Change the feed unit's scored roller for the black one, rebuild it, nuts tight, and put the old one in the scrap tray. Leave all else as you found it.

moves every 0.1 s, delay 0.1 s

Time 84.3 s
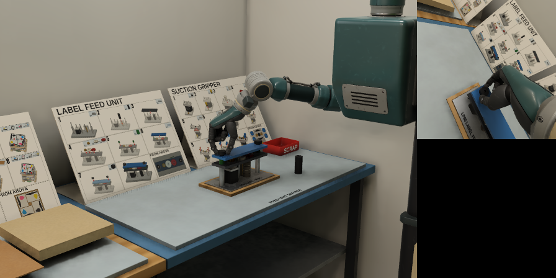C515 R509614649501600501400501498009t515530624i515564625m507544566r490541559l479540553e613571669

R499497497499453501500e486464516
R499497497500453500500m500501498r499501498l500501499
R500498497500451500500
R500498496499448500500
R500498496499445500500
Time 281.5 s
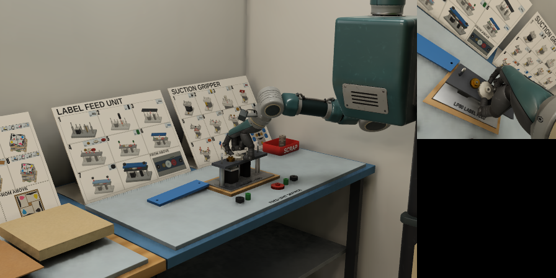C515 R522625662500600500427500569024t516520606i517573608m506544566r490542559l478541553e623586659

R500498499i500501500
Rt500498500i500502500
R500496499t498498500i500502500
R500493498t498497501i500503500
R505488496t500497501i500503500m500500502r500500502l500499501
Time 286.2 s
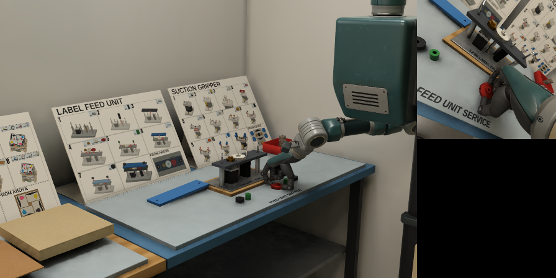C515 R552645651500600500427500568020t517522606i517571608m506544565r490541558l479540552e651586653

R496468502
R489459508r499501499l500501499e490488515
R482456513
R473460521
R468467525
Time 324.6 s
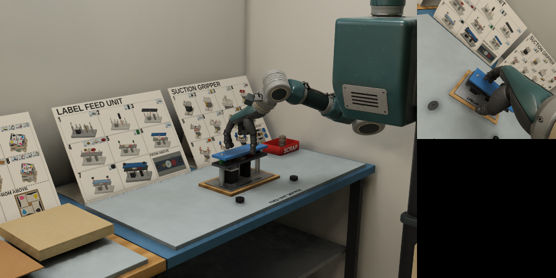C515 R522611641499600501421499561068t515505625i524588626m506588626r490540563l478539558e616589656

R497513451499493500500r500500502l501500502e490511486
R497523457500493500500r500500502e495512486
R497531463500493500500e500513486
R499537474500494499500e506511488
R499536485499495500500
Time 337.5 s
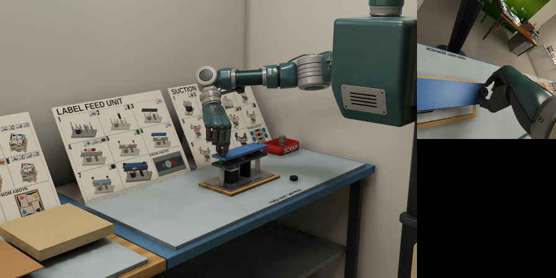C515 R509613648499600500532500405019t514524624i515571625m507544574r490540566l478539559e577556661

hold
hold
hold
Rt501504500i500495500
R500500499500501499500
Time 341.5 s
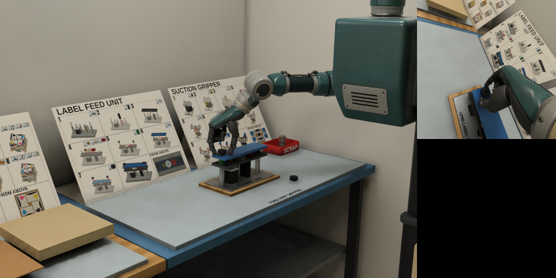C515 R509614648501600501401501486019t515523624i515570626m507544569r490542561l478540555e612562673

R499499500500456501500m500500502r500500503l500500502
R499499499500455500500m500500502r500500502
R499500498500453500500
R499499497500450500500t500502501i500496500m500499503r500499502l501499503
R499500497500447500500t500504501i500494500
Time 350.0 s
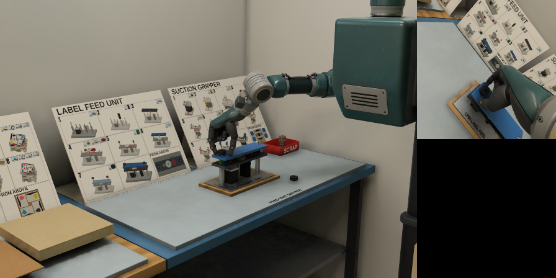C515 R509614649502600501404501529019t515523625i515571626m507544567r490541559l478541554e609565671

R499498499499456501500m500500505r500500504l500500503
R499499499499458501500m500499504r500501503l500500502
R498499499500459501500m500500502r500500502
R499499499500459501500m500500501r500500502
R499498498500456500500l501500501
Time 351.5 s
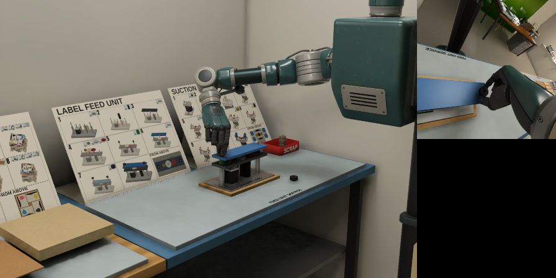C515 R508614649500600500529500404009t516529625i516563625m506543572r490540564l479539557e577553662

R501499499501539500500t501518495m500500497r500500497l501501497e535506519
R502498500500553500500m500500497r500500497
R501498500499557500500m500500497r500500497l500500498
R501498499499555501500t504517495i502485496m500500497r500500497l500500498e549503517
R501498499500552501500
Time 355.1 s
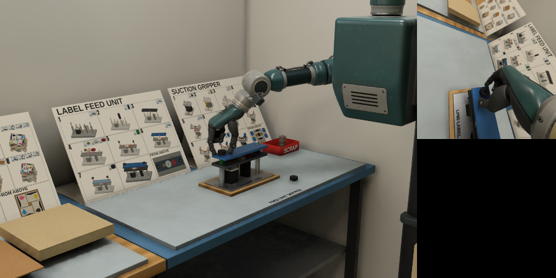C515 R509614649501600501403501475019t515523624i515571626m507543573r490540563l478540558e611553676

R499499499499458500500m500500501r500500502l500500501
R500499498500454500500
R499500497500450500500t500504500i500494500
R499500497500447500500
R500500497500444500500t500504500i500494500e447495480
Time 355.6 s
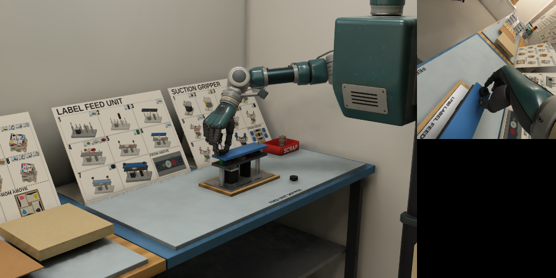C515 R509614649500600500457500410016t515525624i515568626m507543574r490540566l479539559e594555671

R500499497501443500500t500504500i500494500
R500499497501452500500t500501500i500497499
R501500497501472499500t500506499i501492498m500500499r500500499l500500499
R501500499t500513496i502488496m500500497r500500497l500500497
R501500500501501499500t500516495i502487496l501500497
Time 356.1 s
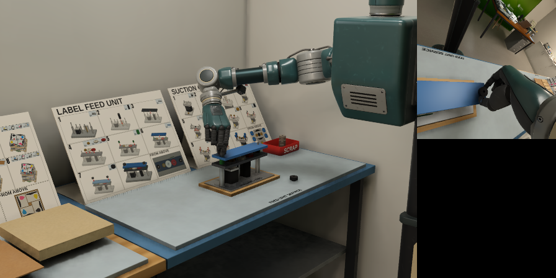C515 R508614648500600499529499404012t516526625i515562625m507543574r490540566l479539559e577552663

R501500499501514500500t500517495i502486495m500500497r500500497
R501499499501534500500m500500497r500500497l501501498e531504518
R501499500500550500500t501516496m500500497l500500498
R501499500499557500500m500500497r500500497l500500498
R501498500499556501500t504516496m500500497l500500498e550501519
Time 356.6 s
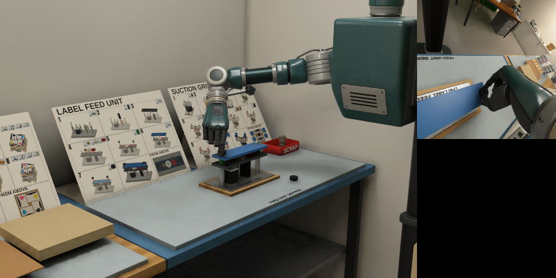C515 R509614649500600501489501401009t513529624i515562625m507543569r490540561l479540555e588554669

R501498499500552501500m500500497r500501497l500501498
R501498499500548501500
R501499499500544500500t505514496i503484495m500500497r500501498l500501498
R501499498499540500500
R501499498500538501500e513501502
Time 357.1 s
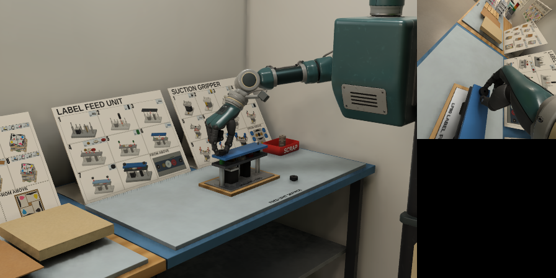C515 R509614649501600500411501454009t514529624i516563625m507543564r490541557l478541552e609551676

R502499497500538501500i502484495m499501499r499501499l500501499
R502499497500539500500
R501499497500541500500
R501499498500547500500
R501499498500554500500
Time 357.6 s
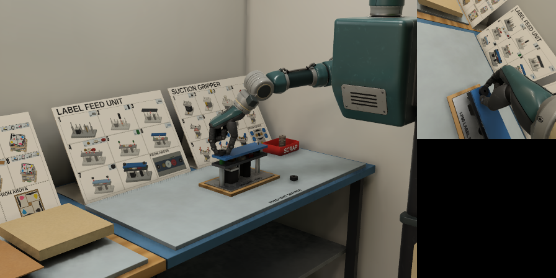C515 R509614649501600500401501515009t514530624i515564626m506544563r490542556l478542551e611556675

R500500498500558500500e465523482
R500500498501558500500
R500500498501558499500e454518475
R500500498500554499500t502511497i502488496r500501500
R500500498501534499500t501504499i501496499
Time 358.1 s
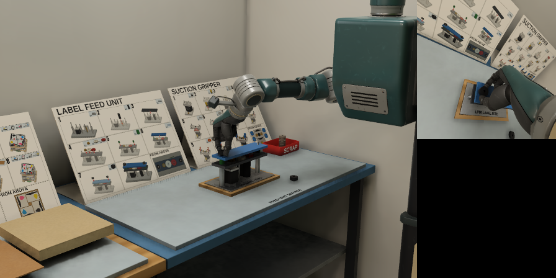C515 R509614649499600499468500595010t515529624i515563625m506544563r490542556l478542551e591569663

R500500499501507499500t501500500i500501500r500499500
R500500499501477499500t501499500i500502500r500499500
R500499499501456499500t501498500i500502500e532484523
R500499499501445500500i500502500
R499499499501443500500t500495500i500505500m500500502r500500501l500499501
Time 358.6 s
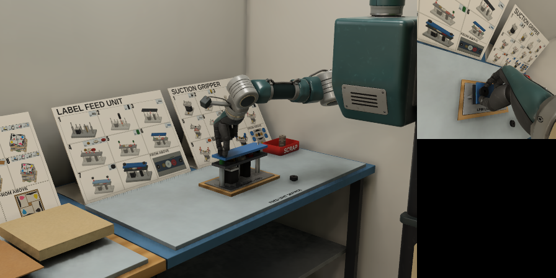C515 R509614649500600500456500590013t516527624i515566625m506544563r490542556l478542551e595567666

R499499498501442500500i500505500m500498504r500499504l501497503e537477519
R499499497500443500500t499498500i499505500m500498507l500499504e528471517
R499499498500449501500i499502500m500499507r500499507l501498504e518470514
R499498499500456501500m500501506l501499505
R499498499500460501500i500499500m500500502r500500504
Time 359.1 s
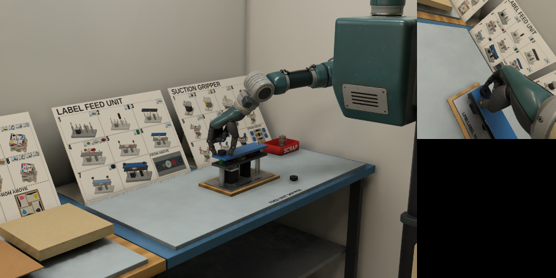C515 R509615649501600501400501504019t515523624i515572625m506542571r490540562l478539555e611552677

R499499499500462501500m500500502r500500502l500500503
R499499499500463500500m500501502r500500502
R498499499500463500500i500499500m500501502
R498499499500459500500e481517491
R500500498500454500500i500499500e473524486
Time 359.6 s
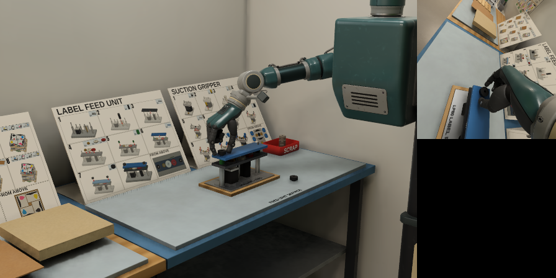C515 R509614649501600501420501441019t515523624i515571626m506543574r490540566l478539559e605552675

R500500497500450500500t500504500i500494500
R500500497500446500500
R500500497501443500500t500504500i500494500
R500500497501443500500t500504500i500494500
R500500497501456499500t500499500i500494500e455489478
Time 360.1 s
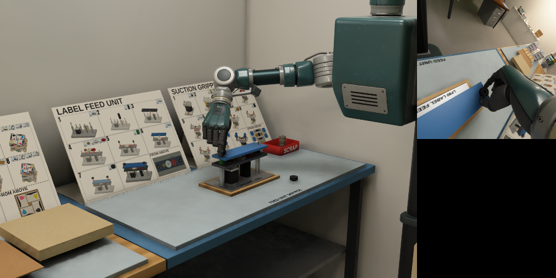C515 R509614649499600499501499400013t515527624i515565626m506543574r490540566l478539559e582555665

R500500498501476499500t500503499i501495498
R501500500502493499500t500510498i502492497m500500498r500500498l501501498
R501500500501502500500t500517495i502488495m500500497r500500497
R501499500501518500500i502486496m500500497r500500497l501500497
R501499500501539500500t501516496i502485495m500500497r500500497l500500498
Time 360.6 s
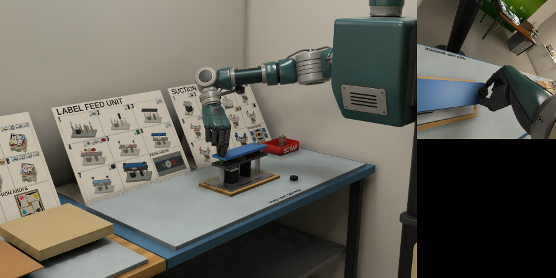C515 R508614648500600500527500404010t515528624i516562625m506544572r490540564l479540557e579554664

R501499500500553500500t502515496m500500497r500500497l500500498e549508523
R501499500499557500500t503515496m500500497r500500497l500500498
R501499500499556500500t504515496m500500497r500500497l501501498
R501498500500552501500
R502498499500548501500m500500497r500501497l500501498e534492511
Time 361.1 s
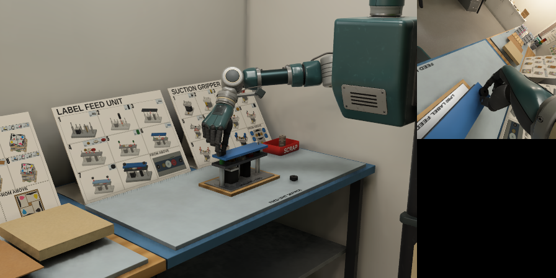C515 R508615649501600500440501420010t514529624i515562625m506544567r490540560l479540554e603556674

R502499499500544501500e525494507
R502499498500542500500t504514496m500500497l500500498
R502499498500540500500
R501499498500540500500m500501498r500501499l500501499
R501499497500541501500
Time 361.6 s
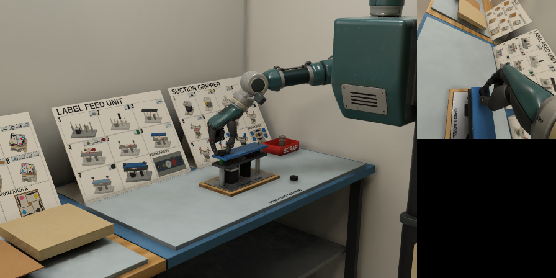C515 R509615649501600500401501484009t514529624i515563625m507544564r490541557l479541551e612555676

R501499498500545501500
R501499498500551500500t504513496r499501499
R501500498500556500500
R501500498500558500500
R501500498500559499500e456521475
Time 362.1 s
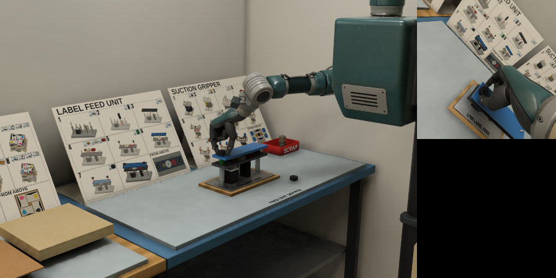C515 R509614649500600499425500567010t516529624i515563625m507545563r490542556l478542551e602567669

R500500498501559499500
R500500498501546499500
R500500498501524499500
hold
hold
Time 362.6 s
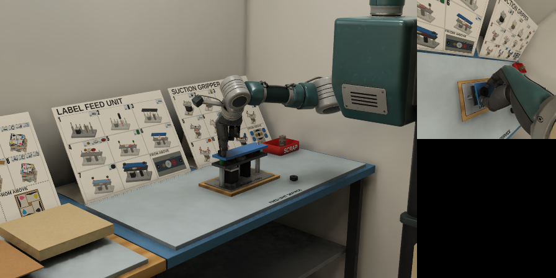C515 R509614649500600500489500599010t515528624i515562625m507545563r490542556l478542551e588573659

R500500498
Rt503512497i502490497r500501500
R500500498500498500500t501504499i501496499r500501500
R499500498500493500500t500499500i500501500r500499500
R499500499500476500500t500498500r500499500e517490515
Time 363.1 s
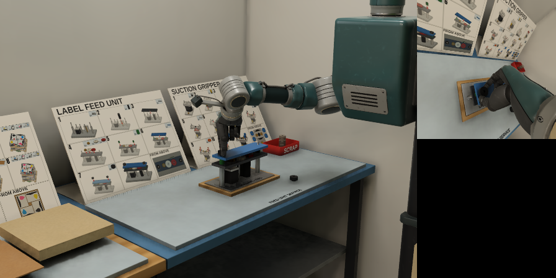C515 R510614649500600500487500599011t516528624i516563625m507545563r490543556l478542551e589573660

R499500499501459500500t500498500i500501500
R500500499501450500500t500497500i500501500
R500499498500448500500t499496500i500504500e539481523
R500499498500448500500t499496500
R499499498500448500500t499498500i500503500
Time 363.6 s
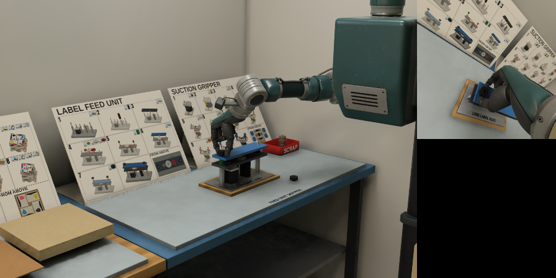C515 R509614649501600500428500570016t516524624i515566625m507545563r490542556l478542551e602566669

R499499498500451501500t500501500e523479513
R499499498500455501500t500501500m500500501e513474512
R500499499500458501500i500501500r500500501l500500501
R499499499500460500500m500499504r500499502l500499503
R499499499499461500500i500501500m500499507r500499506
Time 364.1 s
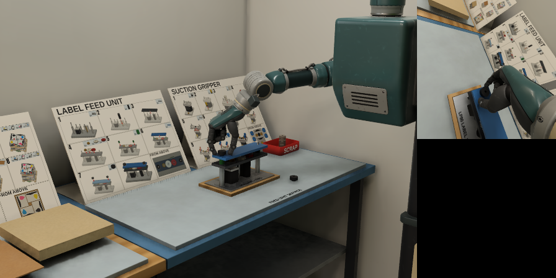C515 R509615649501600501401501485019t516523624i515569625m506545564r490542557l478542552e611553676

R499498499499461500500t499500500m500499507r500500504l501498505
R499499499500461501500i500501500m500500503r500500503
R500500498500458501500t500504500i500496500m500500505r500499505l501499505
R500500497500454500500t500504500
R499499497501450500500t500504500i500495500
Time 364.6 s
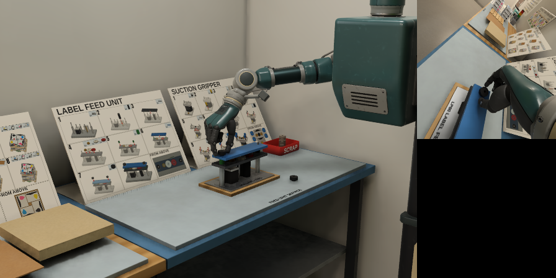C515 R509615649500600500436500423016t515525624i515568625m507543572r490540564l479539558e601555673

R499500497501448500500t500503500i500495500e451497483
R500500498500455500500t500499500i500495500
R500499498500472499500i500499500
Rt500507499i501494498m500500499r500500499l500500499
R501500499501500500500t500516496i502486495m500500497r500500497l500500497
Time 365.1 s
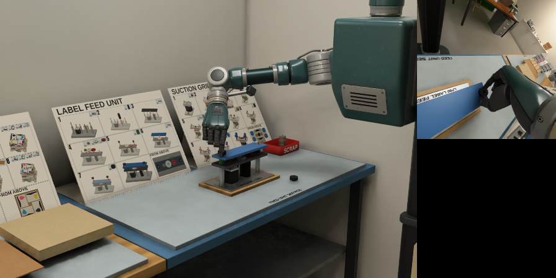C515 R508614648500600499501499400013t516525624i515563626m507543574r490540566l479539560e584553667

R501500499501512500500t501523493i503479492
R501500500501530500500t502521494m500500497r500500497l501500497
R501499500500545500500m500500497r500500497l501501498e541501517
R501499500500551500500m500500497l501501498
R501499500499550500500t504520494m500500497r500500497l500500498
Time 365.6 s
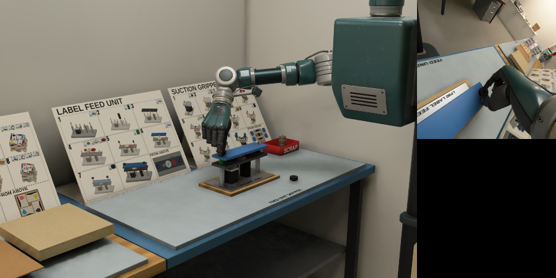C515 R508614649500600501456501410009t514529624i515562625m507544570r490540561l479540555e599554673

R501499499499546501500
R501499498500541501500m500500497r500501497l500500498
R501499498500539501500
R502499498500539500500m500500497r500501498l500501498
R502499498500539500500
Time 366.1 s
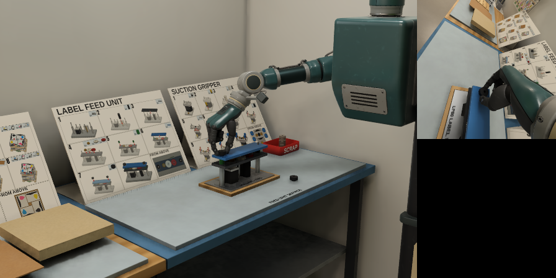C515 R509615649500600500408501460009t514529624i515562625m507544566r490540558l479540553e609551676

R502500498500541500500m500501498r500501499
R501500498500544500500
R501500498500547500500t504518494m500501498r500501499l500501499
R501500497500550500500
R501500497500552500500
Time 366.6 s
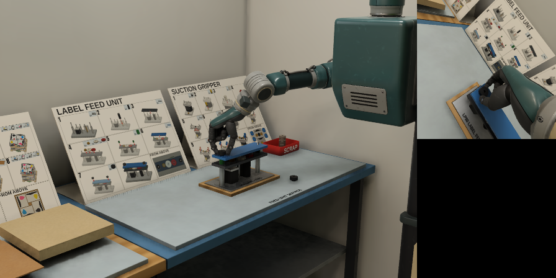C515 R509615649500600499410501543009t515530624i515563625m507545563r490542556l478541551e606560673

R501500498500553500500r499502499
R500501498501553499500e459519477
R500501498501553499500i504480493
R500501498501539499500t501509498i501491498r500499500
R500501498500516499500t501500500i500501500
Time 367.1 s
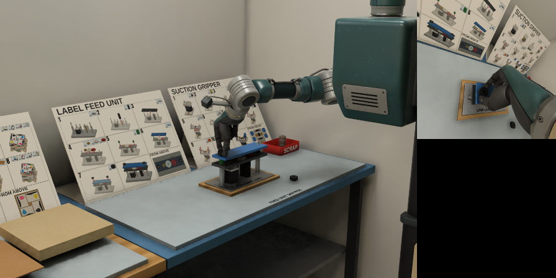C515 R509614649499600500472500596010t515529624i515562625m507545562r490543555l478542551e591568664

R500501498500489499500t501499500i499501500
R500500499501465499500t502499500i500502500e525486519
R499500499501451500500t501498500i500502500
R500500498501446500500t500497500i500503500
R500500498501446500500t499496500i500506500m500499505r500499504l500499501e538479521
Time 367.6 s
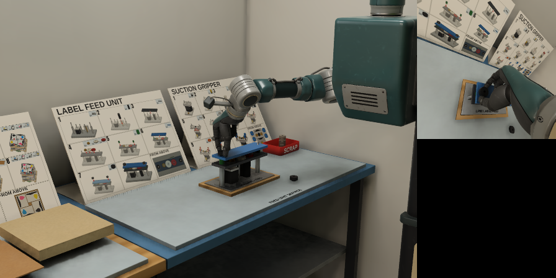C515 R509614649500600500440500580014t516526624i515565625m507545562r490542556l478542551e601564669

R500500498501446500500t499496500i500506500m500499506l501498505
R499499498500448500500t499496500i500505500m499500506r500499507l501499504
R499499498500452500500t499497500m499500506r500499505l501498504e515473512
R499499498500456501500t499499500m500500505r500500504l500499504
R499499499500460501500t499501500i500499500m500499504r500500502l500499504
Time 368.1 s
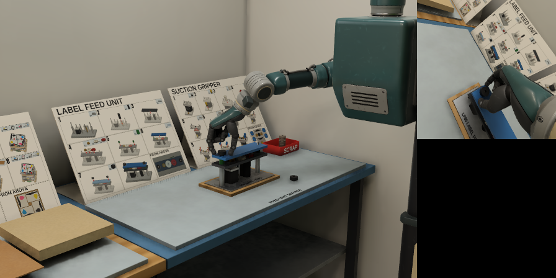C515 R509615649501600501400501502022t515521624i515573625m506544571r490540563l479539556e610552677

R499499500500462501500t500502500i500498500m500500502r500500502l500500502
R499499500500462501500t500502500m500500502r500500502l501500501
R499499499500462500500m500500501
R499499498500461500500i500499500r500500501
R499499497500457500500t500504500i500495500
